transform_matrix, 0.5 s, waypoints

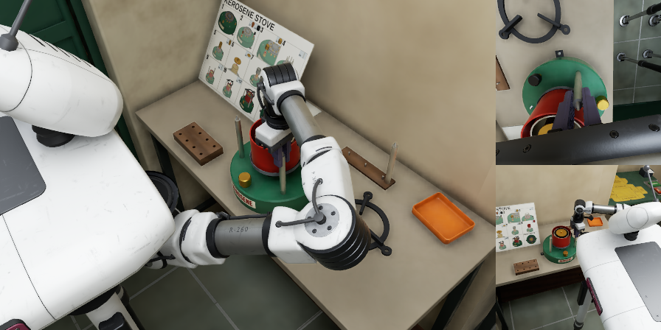R 586 61 986, 0 0 -100, -99 -17 0, 13. Base. Camera 152 -546 1773, 34 59 -73, 82 -56 -8
matrix: 0.167 -0.986 -0.004 0.586 -0.986 -0.167 0.003 0.061 -0.003 0.004 -1.000 0.986; gripper: 0.013
base: 0.000 0.000 0.000

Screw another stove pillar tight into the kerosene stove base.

matrix: -0.169 -0.986 -0.002 0.587 -0.986 0.169 0.004 0.061 -0.004 0.003 -1.000 0.985; gripper: 0.008
